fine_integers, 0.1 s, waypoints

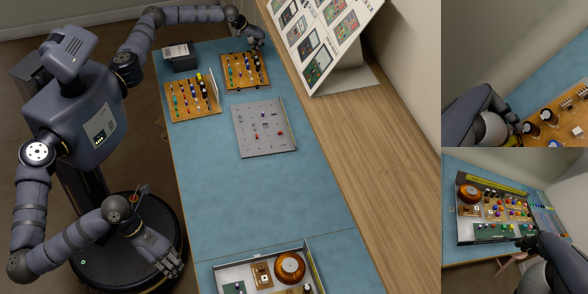R 544 -277 224, 0 0 -100, 100 0 0, 96, tips 15 -12 123, 21 106 124, 4 106 125, -13 107 122, -28 104 102. L 292 787 85, 0 0 -100, -80 -60 0, 0, tips 8 -48 122, 19 -42 122, 6 -43 72, -10 -40 65, -22 -39 58. Base. Camera 1069 -729 1486, -35 53 -77, 87 50 -6
54417,-27715,22433,-22207,-22215,5,9600,1496,-1203,12307,2111,10565,12424,395,10634,12532,-1254,10669,12162,-2815,10436,10223,29195,78680,8516,28048,-14064,-13,0,762,-4789,12205,1861,-4235,12247,647,-4320,7203,-986,-4018,6457,-2153,-3914,5821,0,0,0

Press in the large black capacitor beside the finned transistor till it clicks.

54467,-27744,22398,-22208,-22216,4,9600,1492,-1200,12307,2113,10562,12425,393,10631,12533,-1256,10666,12164,-2816,10434,10224,29214,78626,8503,28093,-13989,4,0,1366,-4689,12285,1861,-4735,12447,640,-4341,7050,-987,-4070,6329,-2126,-3926,5846,-2,0,5
